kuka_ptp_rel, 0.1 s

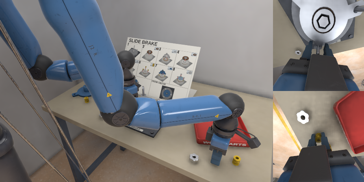R joints 41 7 82 0 -89 -139, 378 -478 21, 0 0 -100, 99 13 0, 21. L joints -46 10 88 0 -98 24, 369 -86 75, 0 0 -100, -38 -92 0, 41. Torso joints 830. Base. Camera -140 -574 586, 65 56 -52, 63 -77 -4

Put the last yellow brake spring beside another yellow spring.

R: PTP_REL {A1 0.05, A2 0.21, A3 -0.52, A4 0.00, A5 0.28, A6 -0.05}
R: GRIP(0.0)
L: PTP_REL {A1 0.01, A2 0.16, A3 -0.58, A4 0.00, A5 0.39, A6 -0.01}
